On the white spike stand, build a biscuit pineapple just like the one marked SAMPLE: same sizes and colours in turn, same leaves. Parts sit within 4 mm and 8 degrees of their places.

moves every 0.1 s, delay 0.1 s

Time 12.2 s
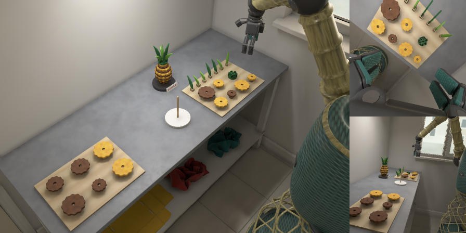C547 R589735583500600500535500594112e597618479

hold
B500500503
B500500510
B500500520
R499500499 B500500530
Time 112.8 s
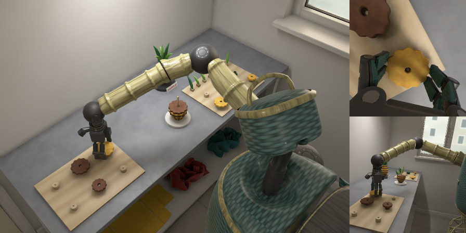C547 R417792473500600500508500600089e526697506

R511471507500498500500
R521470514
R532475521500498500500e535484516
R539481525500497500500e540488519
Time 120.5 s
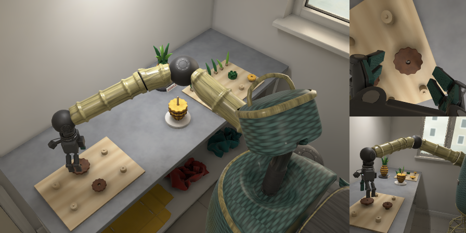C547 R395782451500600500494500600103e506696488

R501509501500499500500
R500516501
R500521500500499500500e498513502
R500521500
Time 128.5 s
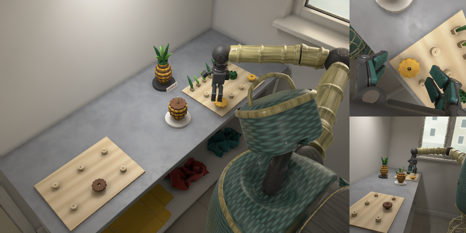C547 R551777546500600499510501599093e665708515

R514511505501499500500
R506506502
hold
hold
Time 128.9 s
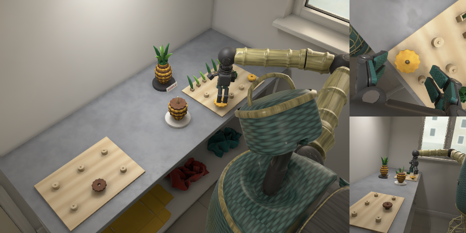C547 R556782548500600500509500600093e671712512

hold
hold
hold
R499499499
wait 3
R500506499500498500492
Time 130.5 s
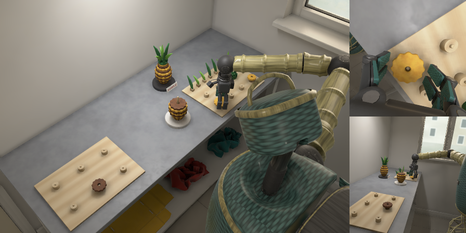C547 R556793547500600499503501600085e670715513

R499499500
hold
hold
R500500499500500500481
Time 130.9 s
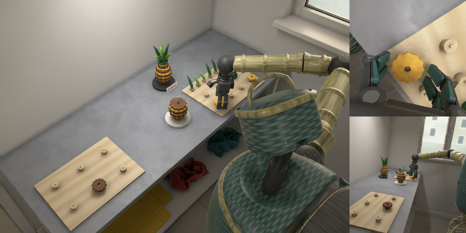C547 R556793547500600500503500600085e670715513

hold
hold
hold
R499494500
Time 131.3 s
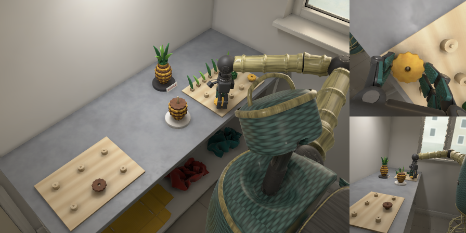C547 R556793547500600499503501600069e670715513

R499486500
R495477498
R487468494500498500500
R474464489500497500500
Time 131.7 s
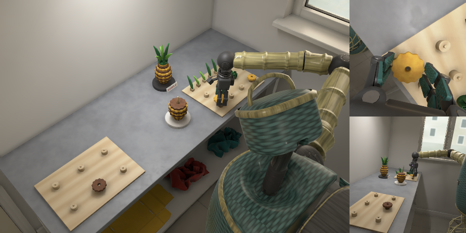C547 R555786547499600500503500600069e670714513

R463467485500497499500
R458471483500498499500e466476514
R456471483500498500500e464476513
R456471483500497501500e463475511
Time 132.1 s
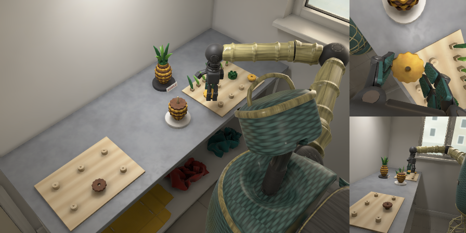C547 R539772541501600500499500600069e658704518

R456470483500497501500e460476510
R456472482499497500500
R456474482499497500500
R456479483500497500500
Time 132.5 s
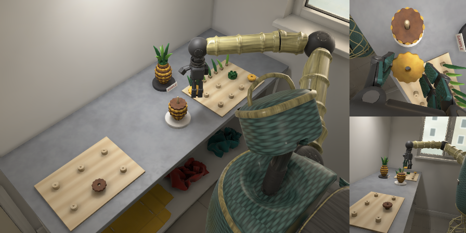C547 R520759533500600499494501600069e641693522

R459487483e461485505
R465494486500498501500
R475501491
R486503495
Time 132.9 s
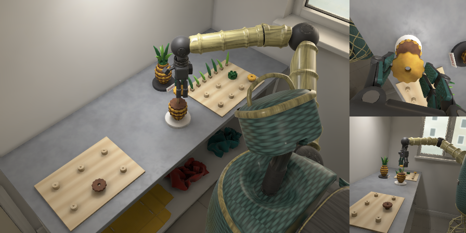C547 R503754527501600500491501600069e624685524

R494502497
hold
hold
hold
R501499500
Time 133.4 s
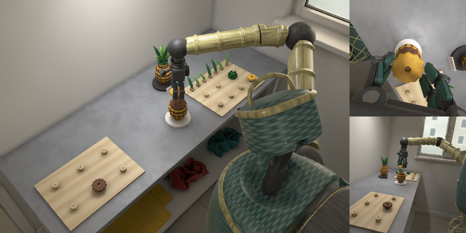C547 R501755526500600499491501600069e620684525

R501500500
R501506500
R500512501499500500500
R500514501
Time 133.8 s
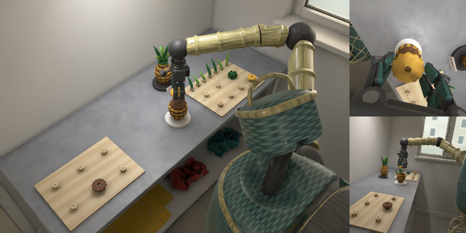C547 R501757526500600499491501600069e620684525

R500514500e500508503
R500514499e500508503
R500515500e499506502
R500516500e499506502
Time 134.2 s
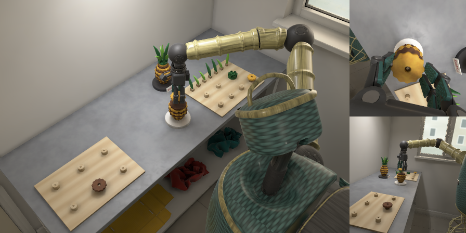C547 R501763527500600498491502600069e620687526

R500517500e498508503
R500515500
R500511500
R500505500
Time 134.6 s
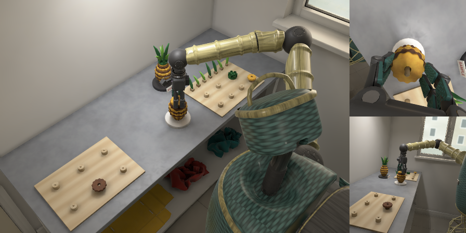C547 R501770527500600498491502600069e619690527

hold
hold
R500500500500500500514
hold
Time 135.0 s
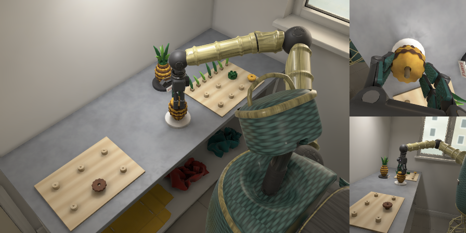C547 R501771527500600498491502600070e619691527

hold
hold
R500495499
R500487499
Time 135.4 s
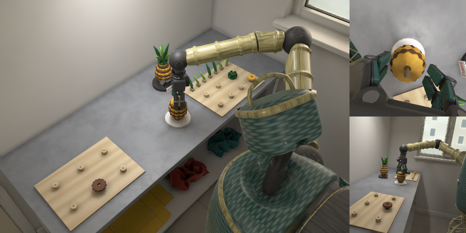C547 R502771527500600498491502600084e619691527

R498475497
R494464493500501500500e497485495
R486467483500503500500e488485496
R475479471501503500500e475486498
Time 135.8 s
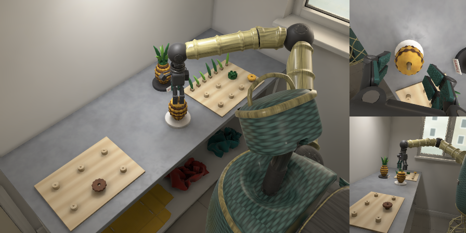C547 R500759525499600498492502600084e619686526

R469495462500503499500e466487499
R466504459500503499500e460487498
R466508458500503500500e458489497
R466508458500503500500e458492497
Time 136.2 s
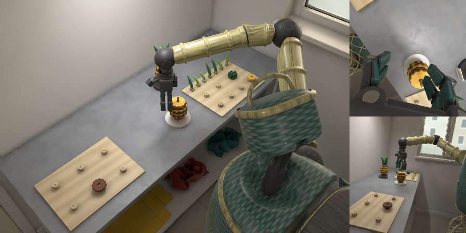C547 R486757509500600499497501600084e606680525

R467508458500503500500e458493496
R466508459499503501500e457494494
R466508458499502501500e455493491
R466508458500502500500e454495490
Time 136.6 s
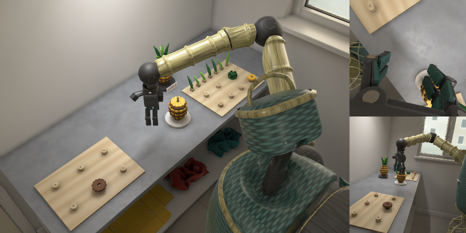C547 R472761491500600499501501600084e587676523

R466508459500503500500e454497489
R467509459500503501500e455497487
R467508459500503501500e455497485
R466508459e455499483
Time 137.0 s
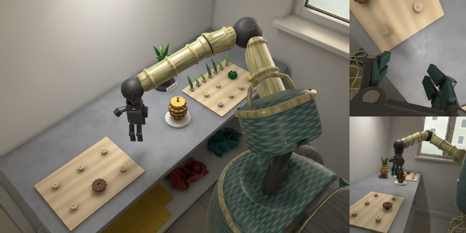C547 R457765473500600500506500600084e566674517

R466508459499502500500e455500481
R467509459500503500500e455501479
R467508459500503501500e456502478
R467508458500503501500e457503476
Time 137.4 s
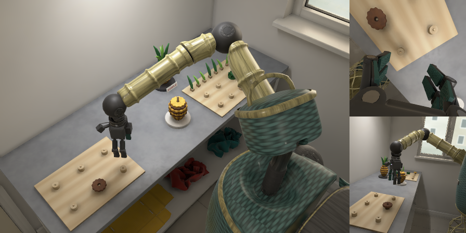C547 R442769455501600500510500600084e545674509

R467509460500503500500e459504475
R468512461500503500500e459507474
R470514464e463509476
R474517467500502501500e467510478
